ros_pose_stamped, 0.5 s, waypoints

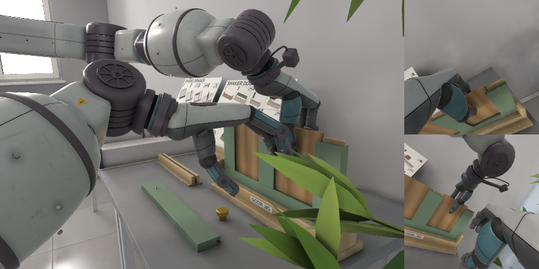R 619 -389 185, 47 -17 -86, 81 -30 50, 69, tips 22 13 153, 30 103 155, 6 103 155. L 783 -332 186, 3 0 -100, -100 -9 -3, 1, tips 21 -46 153, 30 -66 154, 6 -68 154. Base. Camera 347 -731 342, 45 87 -21, 88 -47 -4
right_pose: {position: {x: 0.6191, y: -0.3891, z: 0.1851}, orientation: {x: 0.790, y: 0.554, z: 0.151, w: 0.212}}
right_gripper: {position: 0.0692}
right_thumb: {thumb_x: 0.0217, thumb_y: 0.0132, thumb_z: 0.1531}
right_index: {index_x: 0.0298, index_y: 0.1028, index_z: 0.1551}
right_middle: {middle_x: 0.0062, middle_y: 0.1028, middle_z: 0.1548}
left_pose: {position: {x: 0.7826, y: -0.3318, z: 0.1861}, orientation: {x: -0.738, y: 0.674, z: -0.014, w: 0.011}}
left_gripper: {position: 0.0007}
left_thumb: {thumb_x: 0.0211, thumb_y: -0.0462, thumb_z: 0.1531}
left_index: {index_x: 0.0305, index_y: -0.0661, index_z: 0.1545}
left_middle: {middle_x: 0.0061, middle_y: -0.0685, middle_z: 0.1541}
base: {forward: 0.0000, left: 0.0000, turn_left: 0.000}

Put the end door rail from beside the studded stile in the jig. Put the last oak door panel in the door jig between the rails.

right_pose: {position: {x: 0.6188, y: -0.3890, z: 0.1849}, orientation: {x: 0.790, y: 0.554, z: 0.151, w: 0.212}}
right_gripper: {position: 0.0693}
right_thumb: {thumb_x: 0.0217, thumb_y: 0.0133, thumb_z: 0.1532}
right_index: {index_x: 0.0298, index_y: 0.1029, index_z: 0.1551}
left_pose: {position: {x: 0.7822, y: -0.3317, z: 0.1783}, orientation: {x: -0.738, y: 0.674, z: -0.014, w: 0.011}}
left_gripper: {position: 0.0000}
left_thumb: {thumb_x: 0.0211, thumb_y: -0.0452, thumb_z: 0.1531}
left_index: {index_x: 0.0305, index_y: -0.0651, index_z: 0.1545}
left_middle: {middle_x: 0.0061, middle_y: -0.0675, middle_z: 0.1541}
base: {forward: 0.0000, left: -0.0001, turn_left: 0.000}
